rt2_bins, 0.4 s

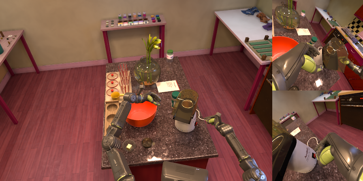R 730 -125 1070, 34 78 -53, 87 -47 -13, 0, tips 21 44 80, 17 48 125, 6 44 75, -10 40 66, -23 39 60. L 658 197 1254, -1 -85 -53, -98 -10 18, 38, tips 15 -21 124, 21 -74 126, 4 -75 125, -12 -74 122, -27 -75 110. Base. Camera -341 28 2267, 71 23 -66, 24 -97 -7

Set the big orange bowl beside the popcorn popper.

0 134 119 73 117 112 107 255 128 128 128 128 128 128 128 128 128 128 128 128 128 128 128 118 170 109 171 105 97 173 127 131 129 128 129 129 128 131 128 128 129 128 128 130 128 128 128 128
